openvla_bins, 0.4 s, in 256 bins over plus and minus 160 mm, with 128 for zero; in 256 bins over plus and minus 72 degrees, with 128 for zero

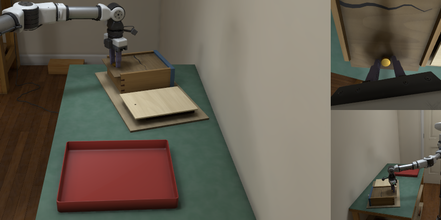R -215 -203 1939, -5 87 48, 63 40 -66, 33. Base. Camera 865, 4 -88 -48

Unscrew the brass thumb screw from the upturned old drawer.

128 128 128 128 128 128 1 128 128 128
